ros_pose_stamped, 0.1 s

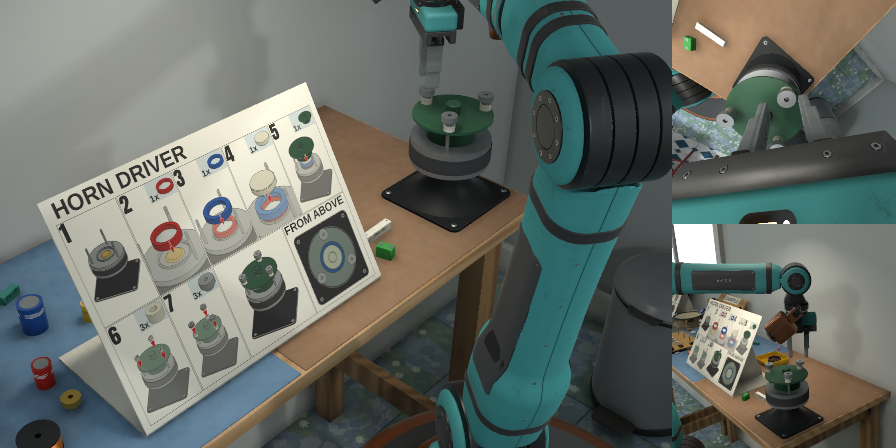R 422 -178 205, -1 0 -100, 87 -49 -1, 35. Base. Camera -501 712 818, 65 -50 -58, -61 -79 0
pose: {position: {x: 0.4217, y: -0.1778, z: 0.2048}, orientation: {x: -0.862, y: -0.507, z: 0.003, w: 0.001}}
gripper: {position: 0.0355}
base: {forward: 0.0000, left: 0.0000, turn_left: 0.000}

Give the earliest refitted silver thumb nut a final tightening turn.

pose: {position: {x: 0.4248, y: -0.1791, z: 0.1817}, orientation: {x: -0.851, y: -0.525, z: 0.001, w: -0.003}}
base: {forward: 0.0001, left: 0.0002, turn_left: 0.000}
